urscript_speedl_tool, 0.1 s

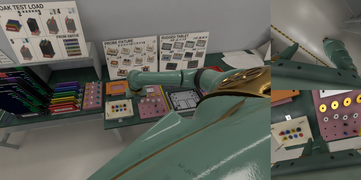R 4 577 339, 0 100 0, 99 0 17, 22. L -545 425 -141, 0 100 0, 79 0 62, 110. Base. Head -38 53. Camera 679, 0 80 60, 100 0 0

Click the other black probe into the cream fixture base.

speedl(in_tool([-0.002, 0.219, 0.000, 0.02, 0.02, 0.00]), a=5) # right
rq_move(203) # right
speedl(in_tool([0.000, 0.000, 0.000, 0.00, 0.00, 0.00]), a=5) # left
rq_move(0) # left
set_base([0.000, 0.000, 0.00])
set_head([0.00, 0.00])
